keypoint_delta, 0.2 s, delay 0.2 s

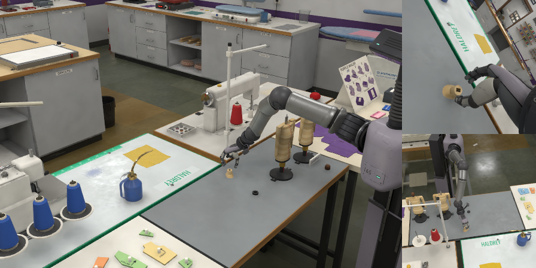R 135 977 1714, -1 100 0, -91 -1 42, 42, tips 12 12 104, 20 67 106, 5 67 105, -8 34 56. Base. Camera 1795, 0 43 90, 100 0 0

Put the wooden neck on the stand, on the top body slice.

R502529503488500504512500494t501507500i500494499m500494499r500500500 B500500500
